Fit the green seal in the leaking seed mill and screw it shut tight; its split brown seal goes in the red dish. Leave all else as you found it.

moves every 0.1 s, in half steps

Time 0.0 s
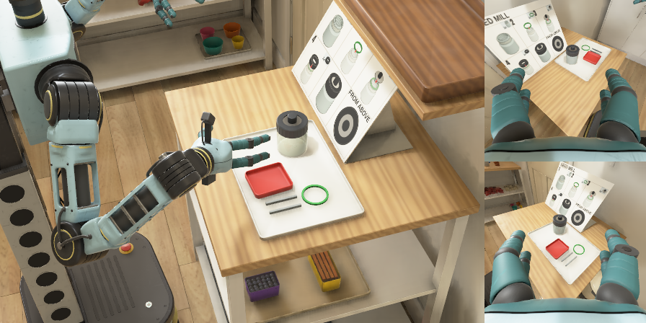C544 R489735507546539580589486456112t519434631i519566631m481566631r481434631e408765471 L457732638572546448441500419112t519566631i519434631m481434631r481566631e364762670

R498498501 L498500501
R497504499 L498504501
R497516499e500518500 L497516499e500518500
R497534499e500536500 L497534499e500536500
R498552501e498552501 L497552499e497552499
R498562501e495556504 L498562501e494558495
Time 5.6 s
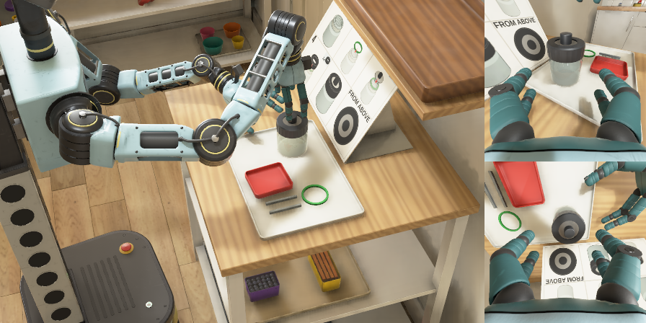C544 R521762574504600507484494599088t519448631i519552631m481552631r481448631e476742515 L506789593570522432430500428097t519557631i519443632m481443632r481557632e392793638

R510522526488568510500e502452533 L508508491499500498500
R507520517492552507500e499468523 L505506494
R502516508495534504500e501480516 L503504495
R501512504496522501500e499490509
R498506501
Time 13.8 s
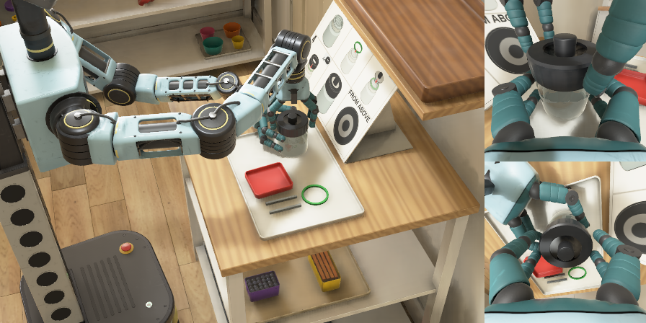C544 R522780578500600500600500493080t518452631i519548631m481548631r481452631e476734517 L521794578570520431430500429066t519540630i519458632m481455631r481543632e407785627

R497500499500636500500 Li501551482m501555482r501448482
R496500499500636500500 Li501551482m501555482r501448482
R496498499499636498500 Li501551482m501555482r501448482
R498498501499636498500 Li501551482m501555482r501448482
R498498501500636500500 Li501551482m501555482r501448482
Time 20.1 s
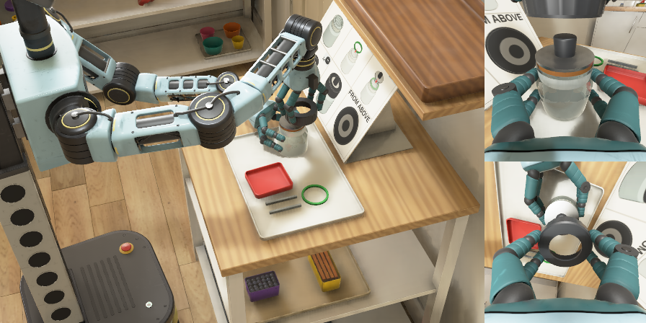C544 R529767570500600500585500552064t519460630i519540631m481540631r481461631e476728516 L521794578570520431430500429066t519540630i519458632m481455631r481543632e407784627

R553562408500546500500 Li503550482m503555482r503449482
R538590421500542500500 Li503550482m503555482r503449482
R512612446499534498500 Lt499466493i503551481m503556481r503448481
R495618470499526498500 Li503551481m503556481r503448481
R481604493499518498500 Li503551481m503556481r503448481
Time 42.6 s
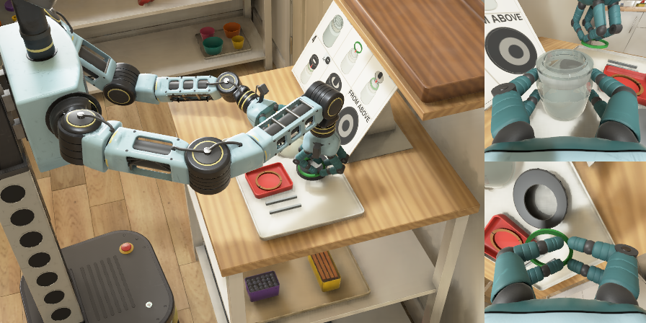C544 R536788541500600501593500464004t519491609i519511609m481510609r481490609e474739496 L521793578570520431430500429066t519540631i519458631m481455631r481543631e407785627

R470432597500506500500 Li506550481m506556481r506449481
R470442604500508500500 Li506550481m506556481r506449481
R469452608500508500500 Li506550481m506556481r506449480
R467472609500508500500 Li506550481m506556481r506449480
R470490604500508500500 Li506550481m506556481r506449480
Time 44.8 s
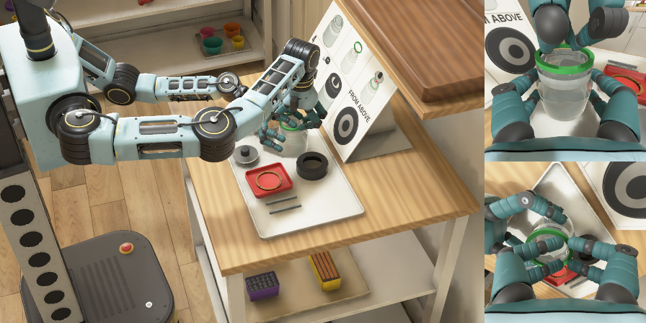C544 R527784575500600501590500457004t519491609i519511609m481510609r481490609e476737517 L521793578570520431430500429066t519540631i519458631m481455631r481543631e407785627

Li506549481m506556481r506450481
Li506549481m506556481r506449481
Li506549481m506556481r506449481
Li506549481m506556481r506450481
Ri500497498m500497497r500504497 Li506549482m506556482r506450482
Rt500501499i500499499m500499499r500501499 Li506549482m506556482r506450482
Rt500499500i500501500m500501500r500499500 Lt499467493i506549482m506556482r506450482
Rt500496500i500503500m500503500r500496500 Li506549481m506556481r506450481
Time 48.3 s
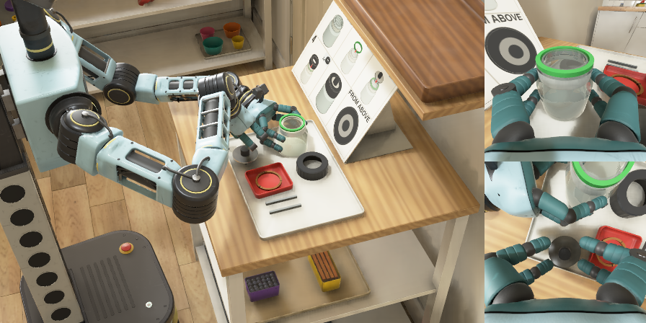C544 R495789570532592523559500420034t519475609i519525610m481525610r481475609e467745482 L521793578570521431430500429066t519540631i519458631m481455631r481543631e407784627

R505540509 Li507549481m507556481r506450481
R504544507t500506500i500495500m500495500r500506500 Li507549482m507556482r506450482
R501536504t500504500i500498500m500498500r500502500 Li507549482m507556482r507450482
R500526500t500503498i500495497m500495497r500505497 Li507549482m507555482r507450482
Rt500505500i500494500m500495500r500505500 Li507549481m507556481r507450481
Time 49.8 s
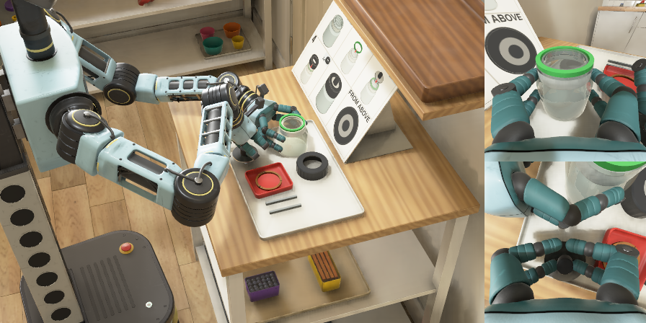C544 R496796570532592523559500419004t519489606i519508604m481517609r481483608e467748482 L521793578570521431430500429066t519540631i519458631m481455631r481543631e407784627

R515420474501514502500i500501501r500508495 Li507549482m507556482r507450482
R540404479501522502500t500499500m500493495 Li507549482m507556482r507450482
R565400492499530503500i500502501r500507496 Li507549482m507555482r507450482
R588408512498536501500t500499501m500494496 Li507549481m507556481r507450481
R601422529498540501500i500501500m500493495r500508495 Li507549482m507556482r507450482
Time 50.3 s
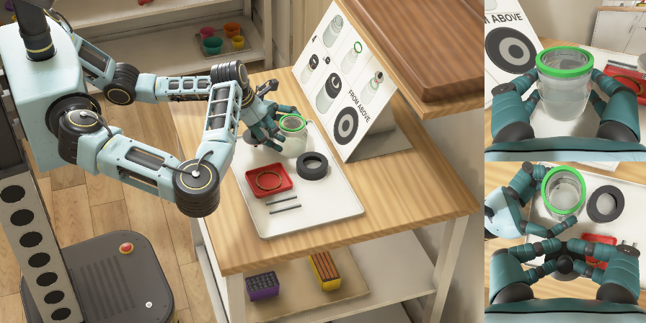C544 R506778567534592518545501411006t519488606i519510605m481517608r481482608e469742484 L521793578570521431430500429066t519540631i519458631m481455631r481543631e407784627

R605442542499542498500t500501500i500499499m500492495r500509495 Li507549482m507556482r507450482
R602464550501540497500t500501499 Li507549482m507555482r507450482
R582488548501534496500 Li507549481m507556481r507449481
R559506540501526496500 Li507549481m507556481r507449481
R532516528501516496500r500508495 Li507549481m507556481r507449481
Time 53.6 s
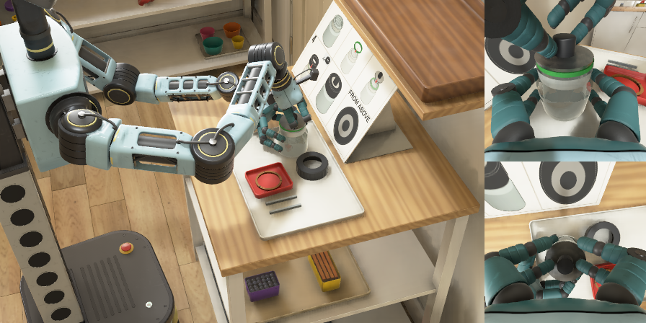C544 R528780578539592507516501401030t519477610i519523609m481523609r481477609e475742505 L521793578570521431430500429066t519540631i519458631m481455631r481543631e407784627

R497470499498496501500t500497502i500504502m500504502r500497502 Li507549482m507555482r507450482
R500458492490480503500t500486512i500516514m500516514r500484514 Li507549482m507555482r507450482
R503454484482460508500t500477520i500528522m500528522r500473522 Li507549482m507556482r507450482
R510458472474440510500t500474517i500524517m500524517r500476517 Li507549481m507556481r507449481
R513466462471426513500i500517508m500517508r500483508 Li507549481m507556481r507449481
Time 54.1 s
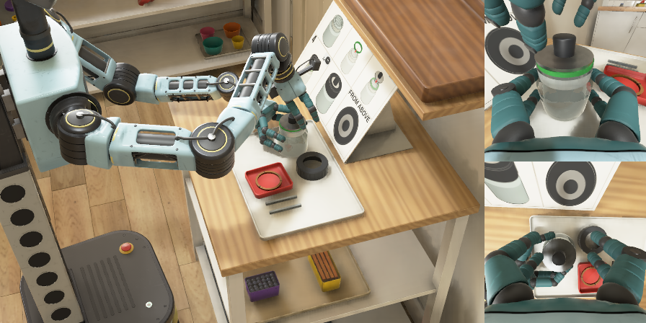C544 R529773576535594506534493406078t519453629i519547629m481547629r481453629e476737505 L521793578570520431430500429066t519540631i519458631m481455631r481543631e407784627

R515476453471420515500t500492502i500508502m500508502r500492502 Li507549481m507556481r507449481
R516484451474418517500m500504501r500496501 Li507549481m507556481r507449481
R516494449476418516500 Li507549482m507555482r507450482
R516500451478418515500 Li507549482m507555482r507450482
R514508452479418515500 Li507549482m507555482r507450482
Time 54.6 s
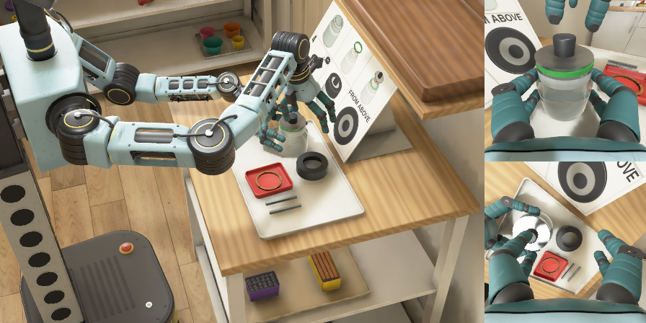C544 R532770565520598504582485445094t519445631i519555631m481556631r481445631e476733503 L521793578570521431430500429066t519540631i519458631m481455631r481543631e407784627

R513516456482416516500 Li507549482m507556482r507450482
R510526459484418517500 Li507549482m507556482r507450482
R508534464486420517500 Li507549481m507556481r507449481
R504542472490428516500 Li507549481m507556481r507449481
R500548481493438513500 Li507549481m507556481r507449481
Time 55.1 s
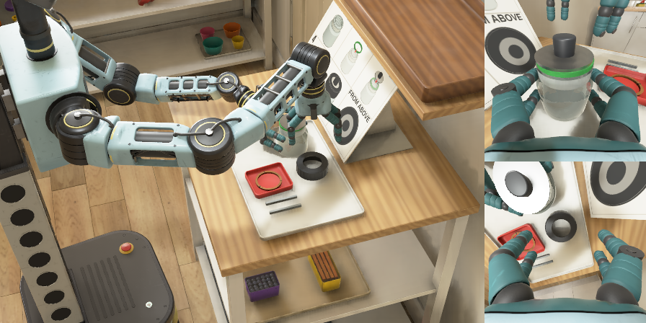C544 R535776556506600501600494502094t519445631i519555631m481556631r481445631e476734504 L521793578570521431430500429066t519540631i519458631m481455631r481543631e407784627

R497550490495452510500 Li507549481m507556481r507449481
R494548500496464508500 Li507549482m507555482r507450482
R493538504497478505500 Li507549482m507555482r507450482
R493528504499486503500 Li507549482m507555482r507450482
R495516504 Li507549482m507555482r507449482
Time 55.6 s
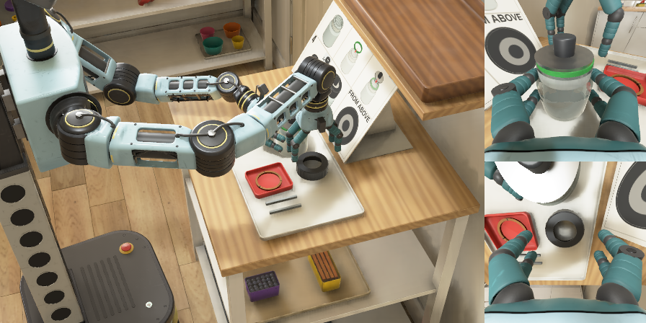C544 R534785556500600500596500528094t519445631i519555631m481556631r481445631e476737506 L521793578570521431430500429066t519540631i519458631m481455631r481543631e407784627

Li507549481m507556481r507449481
Li507549481m507556481r507449481
Li507549481m507556481r507449481
Li507549482m507555482r507450482
Li507549482m507555482r507450482
Rt500498500i500502500m500502500r500498500 Li507549482m507555482r507450482
Rt500494501i500505501m500505501r500495501 Li507549482m507555482r507450482
Rt500491500i500509500m500508500r500492500 Li507549482m507555482r507450482
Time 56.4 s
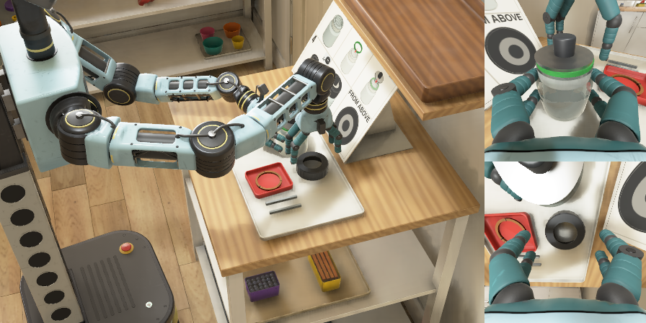C544 R534786556500600500596500529102t519440631i519559631m481559631r481441632e476737506 L521793578570521431430500429066t519540631i519458631m481455631r481543631e407784627

Rt500492500i500509500m500508500r500492500 Li507549482m507555482r507450482
Li507549482m507555482r507450482
Rr500497500 Li507549482m507555482r507450482
Li507549482m507555482r507450482
Li507549482m507555482r507450482
R498500501t500506500i500493500m500494500r500506500 Li507549481m507556481r507449481
R498508501t500512500i500487500m500488500r500512500 Li507549481m507556481r507449481
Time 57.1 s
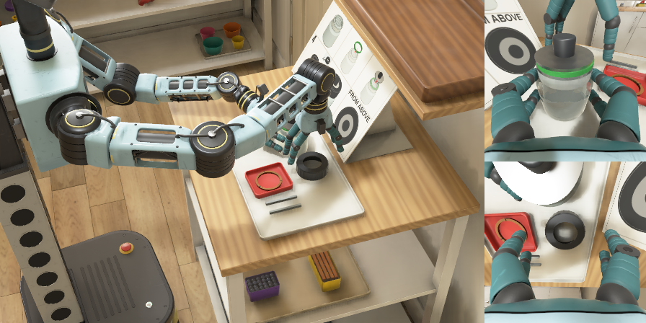C544 R534786556500600500596500529109t519438631i519563631m481563631r481437632e476737506 L521793578570521431430500429066t519540631i519458631m481455631r481543631e407784627

R496516501t500512500i500488500m500489500r500511500 Li507549481m507556481r507449481
R496524501t500503501i500495501m500496501r500504501 Li507549482m507555482r507450482
R497526503t500515501i500476501m500476501r500523501 Li507549482m507555482r507450482
R497528503t500504501i500495501m500495501r500504501 Li507549482m507555482r507450482
R497528503t500513500i500481500m500481500r500519500 Li507549482m507555482r507449482
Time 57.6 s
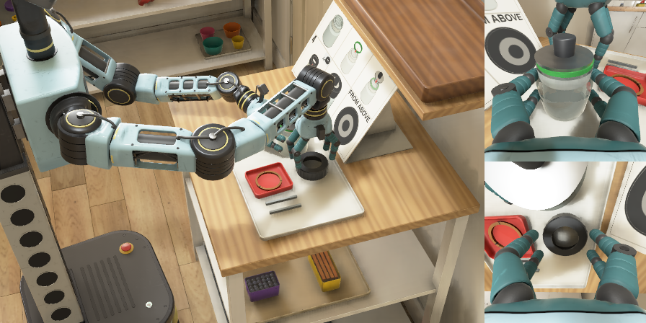C544 R534792556500600500596500529075t519453633i519544633m481544633r481455633e476739506 L521793578570521431430500429066t519540631i519458631m481455631r481543631e407784627

R496532501t500497499i500506498m500506498r500495498 Li507549481m507556481r507449481
R498534501t500505499i500491499m500492499r500508499 Li507549481m507556481r507449481
R498532501t500494498i500510498m500509498r500491498 Li507549481m507556481r507449481
R498524501t500496499i500508499 Li507549481m507555481r507449481
Ri500510499m500509499r500493499 Li507549482m507555482r507450482
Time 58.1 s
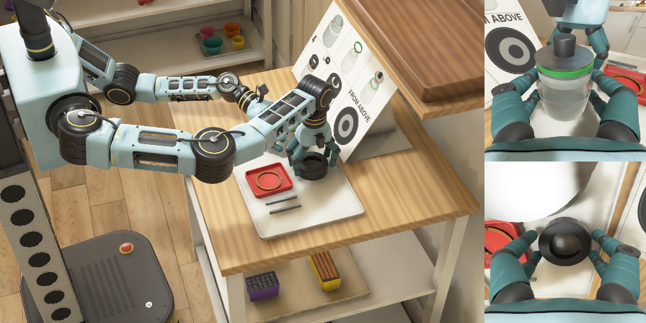C544 R534798556500600500596500529080t519452631i519547631m481547631r481452631e475742506 L521793578570521431430500429066t519540631i519458631m481455631r481543631e407784627

Rt500498500i500504499m500504499 Li507549482m507555482r507450482
Ri500501500m500501500r500499500 Li507549482m507555482r507450482
Rt500506500i500494500m500494500r500506500 Li507549482m507555482r507449482
Rt500512500i500487500m500488500r500512500 Li507549481m507556481r507449481
Rt500512500m500488500 Li507549481m507556481r507449481
Rt500501500i500489500m500489500r500511500 Li507549481m507556481r507449481
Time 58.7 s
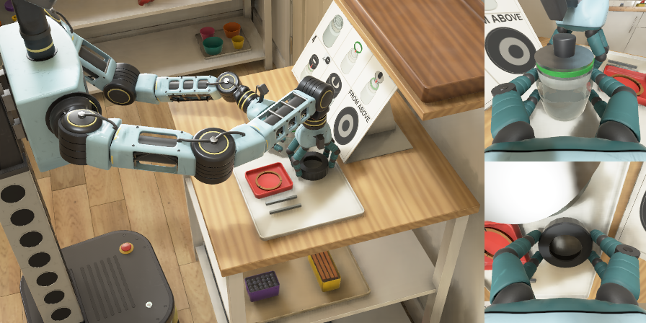C544 R534799556500600500596500529068t519459631i519543631m481543631r481458631e475742506 L521793578570521431430500429066t519540631i519458631m481455631r481543631e407784627

Rt500512499i500480498m500480498r500518498 Li507549481m507555481r507449481
Rt500527495i500460491m500460491r500539491 Li507549482m507555482r507449482
Rt500538489i500448480m500447480r500554480 Li508549482m507555482r507450482
Rr500553479 Li508549482m507555482r507450482
Ri500448479m500448479 Li508549481m507556481r507449481
Li508549481m508556481r507449481
Rt499535490 Li508549481m508556481r507449481
Li508549481m508555481r508449481
R498496501 Li508549482m508555482r508449482
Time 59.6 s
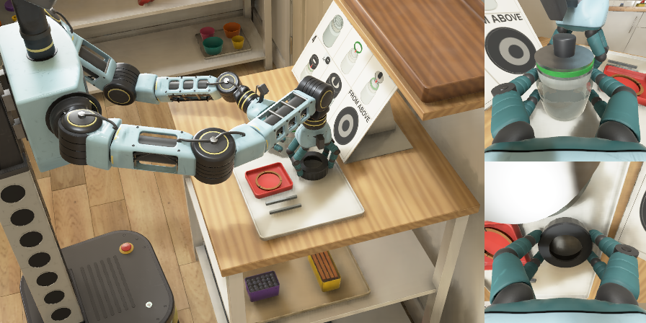C544 R534799556500600500596500529063t519461630i519540631m481540631r481460631e475742506 L521793578570521431430500429066t519540631i519458631m481455631r481543631e407784627

R501484496 Li508549482m508555482r508450482
R503466489500498500500 Li508549482m508555482r508450482
R507434481500492500500 Li508549481m508556481r508449481
R507404481501484502500 Li508549481m508556481r508449481
R499382503500476500500 Li508549481m508556481r508449481
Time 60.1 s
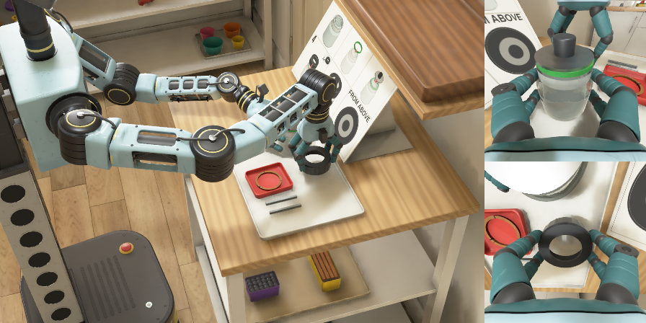C544 R535790554500600500594500533063t519461630i519540631m481540631r481460631e476739505 L521793578570521431430500429066t519540631i519458631m481455631r481543631e407785627

R486374529500468500500 Li508549481m508556481r508449481
R467384563500462500500 Li508549482m508555482r508449482
R453404586500458500500 Li508549482m508555482r508450482
R443444599500460500500 Li508549482m508555482r508450482
R440480603500464500500 Li508549481m508556481r508449481
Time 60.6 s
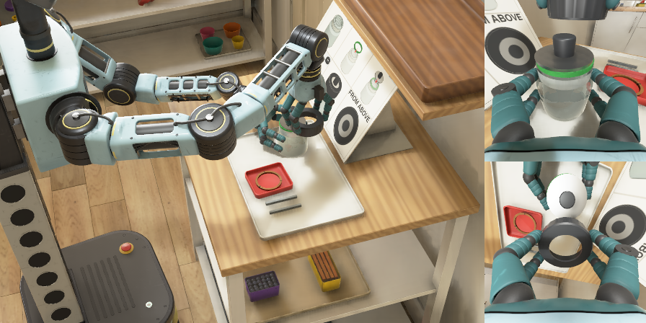C544 R529768566500600500582500557063t519461630i519540631m481540631r481460631e476729512 L521793578570520431430500429066t519540631i519458631m481455631r481543631e407784627

R450514581501476502500 Li508549481m508556481r508449481
R466532552501486502500 Li508549481m508556481r508449481
R482536524 Li508549481m508555481r508449481
R492528509 Li508549482m508555482r508449482
R496516501 Li508549482m508555482r508450482
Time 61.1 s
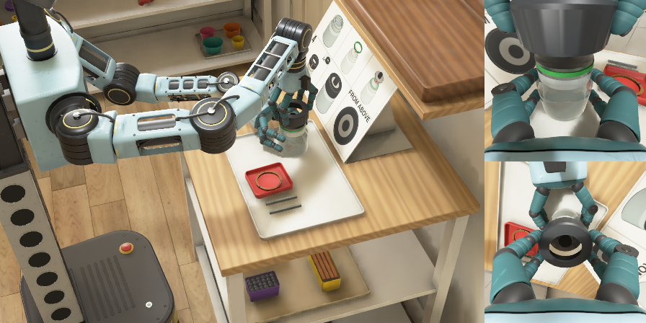C544 R522773577499600500575500566063t519461630i519540631m481540631r481460631e476732517 L521793578570520431430500429066t519540631i519458631m481455631r481543631e407784627

Li508549482m508555482r508450482
Li508549481m508556481r508449481
R498500501 Li508549481m508556481r508449481
Li508549481m508556481r508449481
Li508549481m508555481r508449481
Li508549481m508555481r508449481
R497500499 Li508549482m508555482r508449482
R499504498 Li508549482m508555482r508450482
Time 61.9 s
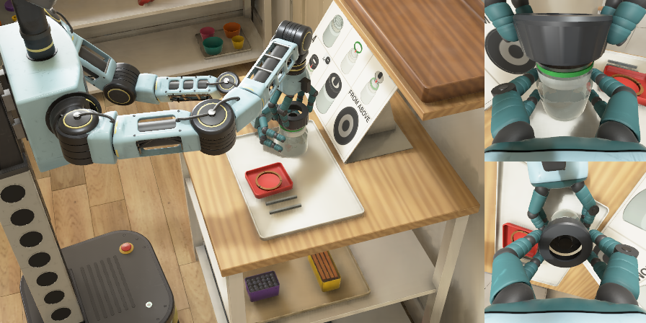C544 R522774577499600501575500566063t519461630i519540631m481540631r481460631e476732517 L521793578570520431430500429066t519540631i519458631m481455631r481543631e407784627

R499510498 Li508549482m508555482r508450482
R499512498 Li508549481m508556481r508449481
R497512499 Li508549481m508556481r508449481
R496510499 Li508549481m508556481r508449481
R496510501 Li508549481m508555481r508449481
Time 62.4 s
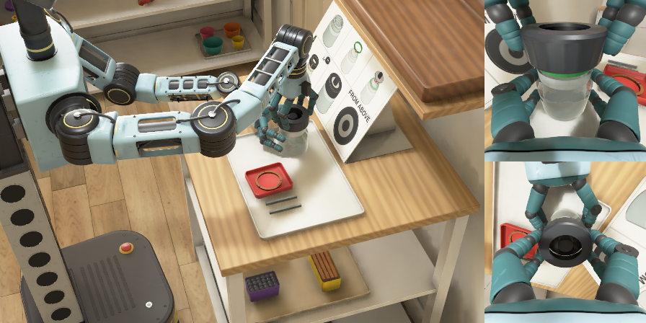C544 R522776577499600501575500566063t519461630i519540631m481540631r481460631e476733516 L521793578570520431430500429066t519540631i519458631m481455631r481543631e407784627

R496512501 Li508549481m508555481r508449481
R496512501 Li508549482m508555482r508449482
R498512501 Li508549482m508555482r508450482
R498510501 Li508549482m508555482r508450482
R498510501 Li508549481m508556481r508449481
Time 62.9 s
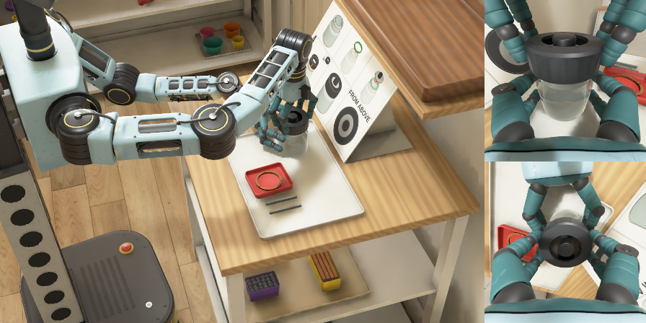C544 R522779577499600501575500566063t519461630i519540631m481540631r481460631e476735516 L521793578570520431430500429066t519540631i519458631m481455631r481543631e407784627

R496508501 Li508549481m508556481r508449481
Li508549481m508556481r508449481
R498502501 Li508549481m508555481r508449481
Ri501448479m501448479r501551480 Li508549481m508555481r508449481
Ri501448479m501448479r501551480 Li508549482m508555482r508450482
Ri501448479m501448479r501551480 Li508549482m508555482r508450482
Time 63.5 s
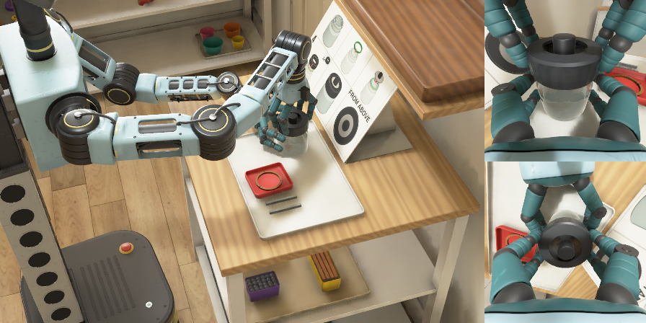C544 R522780577500600500575500566063t519461630i519540631m481540631r481460631e476735516 L521793578570520431430500429066t519540631i519458631m481455631r481543631e407784627

R497500499500510500500i501448479m501448479r501551480 Li508549482m508555482r508450482
R497500499500532500500i501448479m501448479r501551480 Li508549482m508555482r508450482
R497500499500562500500i501448479m501448479r501551480 Li508549482m508555482r508449482
R500500500501594502500i501448479m501448479r501551480 Li508549481m508555481r508449481
R500500500501618502500i501448479m501448479r501551480 Li508549481m508556481r508449481
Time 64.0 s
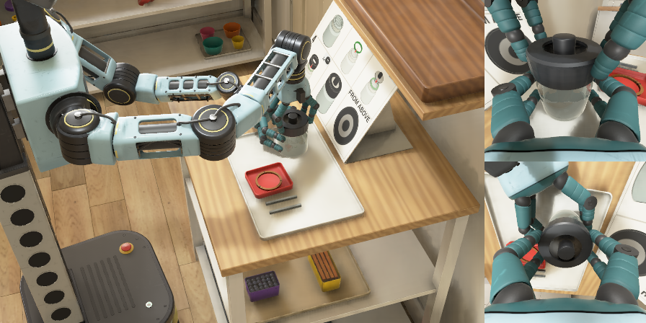C544 R522780577500600500595500533063t519461630i519540631m481540631r481460631e476735516 L521793578570520431430500429066t519540631i519458631m481455631r481542631e407784627

R500500500501630502500i501448479m501448479r501551480 Li508549481m508556481r508449481
R497500499500632500500i501448479m501448479r501551480 Li508549482m508555482r508449482
R497500499500632500500i501448479m501448479r501551480 Li508549482m508555482r508450482
R497500499500634500500i501448479m501448479r501551480 Li508549482m508555482r508450482
R498500501502634499500i501448479m501448479r501551480 Li508549481m508556481r508449481
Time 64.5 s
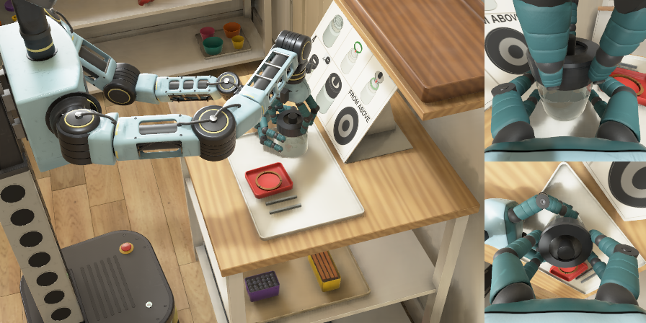C544 R522780577500600500580500440063t519461630i519540631m481540631r481460631e476736516 L521793578570520431430500429066t519540631i519458631m481455631r481543631e407784627

R498500501502634499500i502448479m502448479r502551480 Li508549481m508556481r508449481
R498500501502634499500i502448479m502448479r502551480 Li508549481m508556481r508449481
R497502499500634500500i502448479m502448479r502551480 Li508549481m508556481r508449481
R497502499500632500500i502448479m502448479r502551480 Li508549481m508555481r508449481
R497502499500632500500t499535491i502448479m502448479r502551480 Li508549482m508555482r508449482
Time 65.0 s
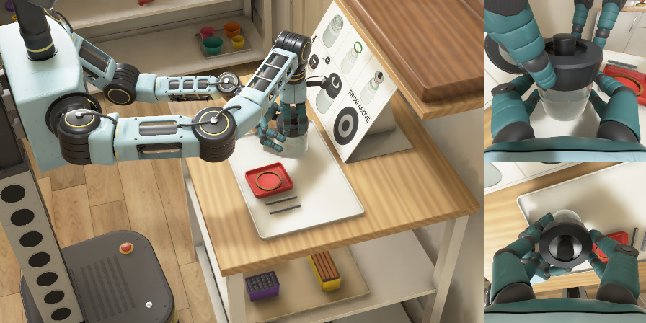C544 R522780577500600500494500400063t519461630i519540631m481540631r481460631e476737516 L521793578570520431430500429066t519540631i519458631m481455631r481543631e407784627

R498502501500632500500i502448479m502448479r502551480 Li508549482m508555482r508449482
R498502501500634500500i502448479m502448479r502551480 Li508549482m508555482r508450482
R498502501500634500500i502448479m502448479r502551480 Li508549481m508555481r508449481
R497502499500634500500i502448479m502448479r502551480 Li508549481m508555481r508449481
R497502499498634501500i502448479m502448479r502551480 Li508549481m508555481r508449481
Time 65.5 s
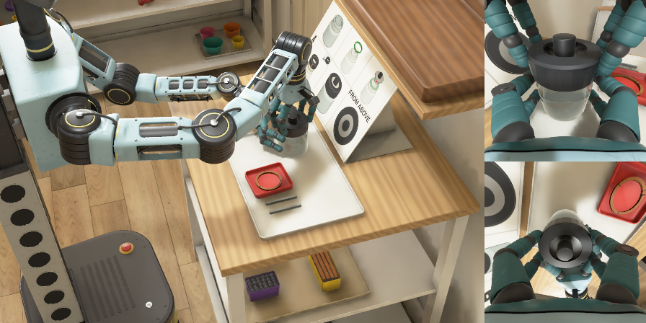C544 R522781577500600501413500450063t519461630i519540631m481540631r481460631e476738517 L521793578570520431430500429066t519540631i519458631m481455631r481543631e407784627

R498502501498634501500i502448479m502448479r502551480 Li508549482m508555482r508450482
R498502501498632501500i502448479m502448479r502551480 Li508548482m508555482r508450482
R498502501498632501500i502448479m502448479r502551480 Li508548482m508555482r508450482
R498502501498632501500i502448479m502448479r502551480e496516508 Li508549482m508555482r508450482
R498502501498634501500i502448479m502448479r502551480 Li508549482m508555482r508450482
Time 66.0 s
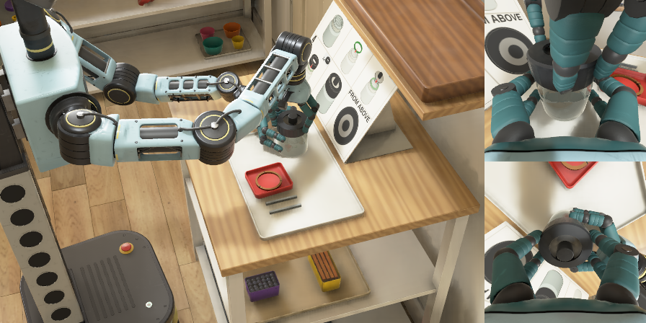C544 R522781577500600501410500545063t519461630i519541631m481540631r481460631e476740517 L521793578570520431430500429066t519540631i519458631m481455631r481543631e407784627

R498502501500634500500i502448479m502448479r502551480 Li508549482m508555482r508450482
R498502501500634500500i502448479m502448479r502551480 Li508549482m508555482r508450482
R498502501501634502500i502448479m502448479r502551480 Li508549482m508555482r508450482
R498502501499634503500i502448479m502448479r502551480 Li508549482m508555482r508450482
R498502501499634503500i502448479m502448479r502551480 Li508549482m508555482r508450482
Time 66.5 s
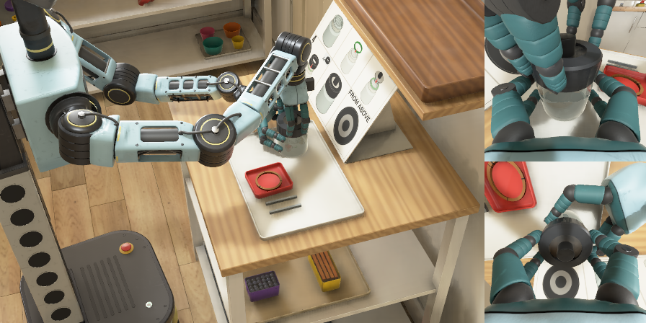C544 R522781577500600500488500599063t519461630i519540631m481540631r481460631e476742518 L521793578570521431430500429066t519540631i519458631m481455631r481543631e407784627

R498502501500612500500t499520497i501468493m501468493r501531493 Li508549482m508555482r508450482
R498502501500566500500t500502500i500497500m500497500r500503500 Li508549482m508555482r508450482
R498502501501520502500t500498500i500502500m500502500r500498500 Li508549482m508555482r508450482
R498502501501486502500t500497500i500504500m500504500r500496500 Li508549482m508555482r508450482
R498500501500456500500t500493500i500507500m500507500r500493500 Li508549482m508555482r508450482
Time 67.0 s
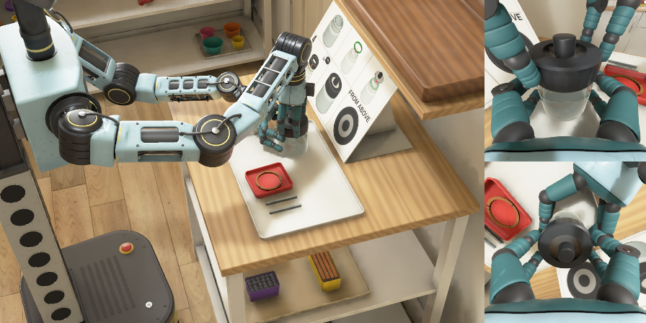C544 R522781577500600500522500598071t519457630i519544631m481544631r481456631e476743518 L521793578570520431430500429066t519540631i519458631m481455631r481543631e407784627

R498500501500416500500t500493500i500507500m500507500r500493500 Li508549482m508555482r508449482
R498498501500384500500i500503500m500503500r500497500 Li508549481m508555481r508449481
R498498501500366500500t500499501 Li508549481m508555481r508449481
R498498501502362499500i500499500m500499500 Li508549481m508555481r508449481
R498498501502360499500 Li508549482m508555482r508450482
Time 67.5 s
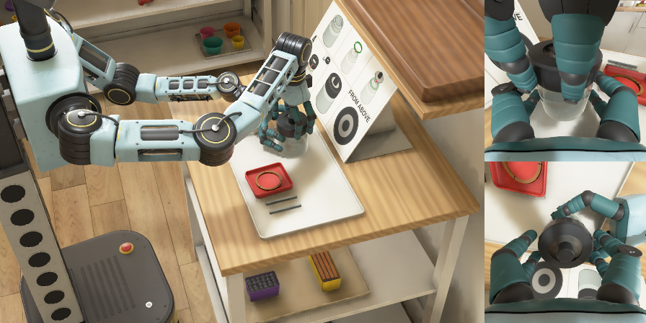C544 R522781577499600501440499580081t519452631i519548631m481548631r481452631e476741518 L521793578570520431430500429066t519540631i519458631m481455631r481543631e407785627

R498498501502360499500 Li508548482m508555482r508450482
R498498501499360498500 Li508548482m508555482r508450482
R497498499499360498500 Li508549482m508555482r508450482
R497498499499360498500 Li508548482m508555482r508450482
R497500499500360500500 Li508548482m508555482r508450482
